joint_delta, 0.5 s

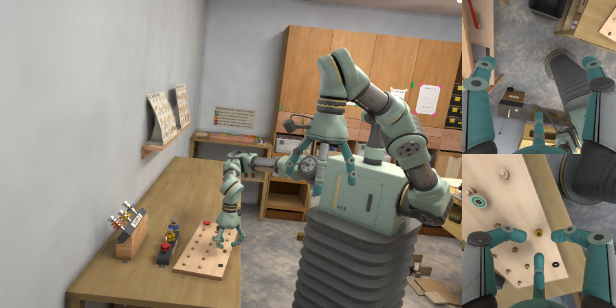R joints 32 82 -47 131 -136 100 121, 310 -398 47, 0 0 -100, 27 96 0, 43, tips 0 -30 132, 25 15 132, -25 15 132. L joints 132 0 -127 25 -104 152 -131, 562 113 503, 0 0 -100, 0 -100 0, 142, tips 0 82 147, 71 -41 147, -71 -41 147. Torso joints 411. Base. Camera 1254 513 711, -69 -69 -22, -72 69 10

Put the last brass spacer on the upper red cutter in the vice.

R485493492491491480507490t500503500i498499499m502499499 B500500500
